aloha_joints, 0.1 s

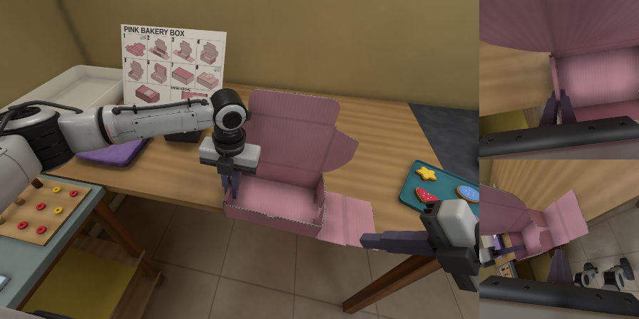R joints 42 78 -57 127 90 -48 74, 395 -190 937, 26 57 -78, -48 -63 -62, 0. L joints 74 29 -84 91 76 -89 59, 482 121 883, 0 0 -100, -3 -100 0, 9. Torso joints 405. Base. Head 13 46. Camera 148 19 1375, 67 16 -72, 23 -97 0
[1.291, 0.506, -1.461, 1.581, 1.331, -1.545, 1.038, 0.07, 0.730, 1.365, -0.999, 2.215, 1.571, -0.830, 1.296, 0.00, 0.405, 0.000, 0.000, 0.000, 0.236, 0.808]

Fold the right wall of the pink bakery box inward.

[1.290, 0.505, -1.462, 1.578, 1.330, -1.545, 1.038, 0.06, 0.623, 1.455, -1.024, 2.153, 1.726, -0.677, 0.797, 0.00, 0.405, 0.000, 0.000, 0.000, 0.237, 0.808]
